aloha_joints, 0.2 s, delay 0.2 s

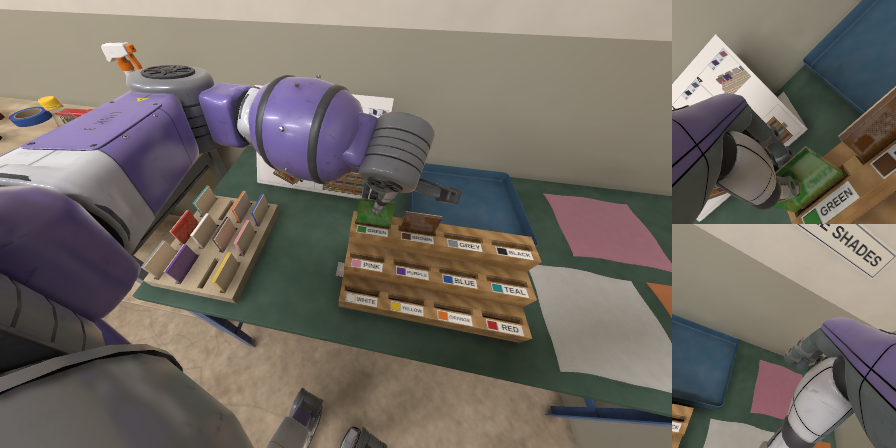R joints 132 52 -57 88 -102 108 -149, 502 -288 542, 0 0 -100, 100 0 0, 96, tips 15 -12 123, 21 106 124, 4 106 125, -13 107 122. L joints 105 38 -90 125 46 -101 93, 462 110 197, -2 13 -99, -98 -21 -1, 3, tips 15 -37 125, 22 -55 126, 4 -54 125, -13 -53 121. Torso joints 463. Base. Head 28 52. Camera 138 35 543, 54 29 -79, 47 -88 0
[1.832, 0.669, -1.570, 2.181, 0.810, -1.761, 1.623, 0.03, 0.015, -0.037, 0.125, 0.022, -0.055, 0.126, 0.004, -0.054, 0.125, -0.013, -0.053, 0.121, 2.305, 0.900, -0.999, 1.534, -1.777, 1.892, -2.594, 1.00, 0.015, -0.012, 0.123, 0.021, 0.106, 0.124, 0.004, 0.106, 0.125, -0.013, 0.107, 0.122, 0.463, 0.000, 0.000, 0.000, 0.487, 0.908]

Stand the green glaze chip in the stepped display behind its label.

[1.813, 0.668, -1.583, 2.176, 0.784, -1.749, 1.628, 0.00, 0.015, -0.059, 0.116, 0.020, -0.041, 0.120, 0.004, -0.050, 0.123, -0.012, -0.051, 0.120, 2.305, 0.900, -0.999, 1.534, -1.777, 1.892, -2.594, 1.00, 0.015, -0.012, 0.123, 0.021, 0.106, 0.124, 0.004, 0.106, 0.125, -0.013, 0.107, 0.122, 0.463, 0.000, 0.000, 0.000, 0.485, 0.908]
